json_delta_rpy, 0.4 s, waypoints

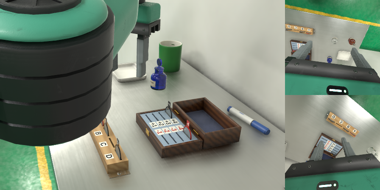R 644 27 206, 0 0 -100, -67 75 0, 50. L 551 309 325, 0 0 -100, 0 100 0, 110. Camera 458 -534 433, 33 84 -44, 93 -35 2

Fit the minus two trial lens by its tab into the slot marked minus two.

{"right": {"position": {"x": -18.1, "y": 83.0, "z": -60.4}, "rotation": {"roll": 0.3, "pitch": -0.4, "yaw": 21.3}, "grip": 0.29}, "left": {"position": {"x": -0.3, "y": -0.1, "z": 0.0}, "rotation": {"roll": 0.0, "pitch": -0.1, "yaw": 0.0}}}
